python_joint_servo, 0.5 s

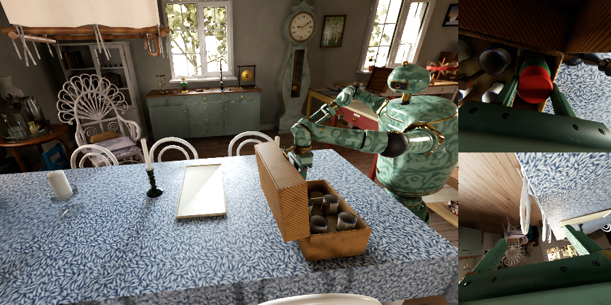R joints 128 60 -100 139 80 -80 -85, 534 -180 228, 74 20 -64, -27 96 0, 109. L joints 127 54 -110 60 142 -117 69, 599 481 181, -2 -1 -100, 42 -91 0, 58. Torso joints 184. Base. Camera 613 1296 683, 30 -84 -44, -95 -32 -3
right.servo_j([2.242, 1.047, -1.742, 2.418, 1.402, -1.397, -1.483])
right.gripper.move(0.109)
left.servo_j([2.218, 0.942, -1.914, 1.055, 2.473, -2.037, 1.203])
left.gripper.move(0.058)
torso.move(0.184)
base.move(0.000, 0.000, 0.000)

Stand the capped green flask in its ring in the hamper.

right.servo_j([2.241, 1.045, -1.742, 2.416, 1.401, -1.396, -1.484])
left.servo_j([2.209, 0.943, -1.912, 1.056, 2.465, -2.029, 1.198])
left.gripper.move(0.049)
